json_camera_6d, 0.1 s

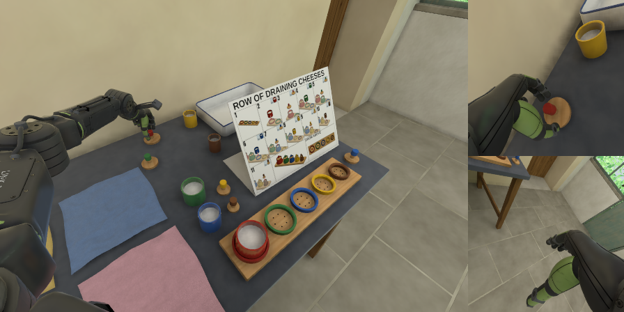R 582 362 180, 0 71 71, 31 -67 67, 96, tips 15 -12 123, 21 106 124, 4 106 125, -13 107 122, -28 104 102. L -333 -96 847, 0 71 71, 9 70 -70, 50, tips 15 -14 125, 24 -79 125, 6 -80 126, -10 -40 66, -21 -39 60. Base. Head 18 45. Camera 574, 0 -71 -71
{"right": {"position": [0.582, 0.362, 0.180], "rotation": [-0.951, -0.220, 0.219, 0.310, -0.671, 0.674], "gripper": 0.096, "thumb": [0.015, -0.012, 0.123], "index": [0.021, 0.106, 0.124], "middle": [0.004, 0.106, 0.125], "ring": [-0.013, 0.107, 0.122], "little": [-0.028, 0.104, 0.102]}, "left": {"position": [-0.333, -0.096, 0.847], "rotation": [0.996, -0.070, 0.064, 0.094, 0.704, -0.704], "gripper": 0.050, "thumb": [0.015, -0.014, 0.125], "index": [0.024, -0.079, 0.125], "middle": [0.006, -0.080, 0.126], "ring": [-0.010, -0.040, 0.066], "little": [-0.021, -0.039, 0.060]}, "base": [0.000, 0.000, 0.000], "head": [0.315, 0.784]}

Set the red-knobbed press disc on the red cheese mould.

{"right": {"position": [0.582, 0.362, 0.180], "rotation": [-0.951, -0.220, 0.219, 0.310, -0.671, 0.673], "gripper": 0.096, "thumb": [0.015, -0.012, 0.123], "index": [0.021, 0.106, 0.124], "middle": [0.004, 0.106, 0.125], "ring": [-0.013, 0.107, 0.122], "little": [-0.028, 0.104, 0.102]}, "left": {"position": [-0.333, -0.095, 0.849], "rotation": [0.996, -0.070, 0.063, 0.094, 0.705, -0.703], "gripper": 0.050, "thumb": [0.015, -0.014, 0.125], "index": [0.024, -0.079, 0.125], "middle": [0.006, -0.079, 0.125], "ring": [-0.010, -0.040, 0.067], "little": [-0.021, -0.038, 0.060]}, "base": [0.000, 0.000, 0.000], "head": [0.314, 0.784]}
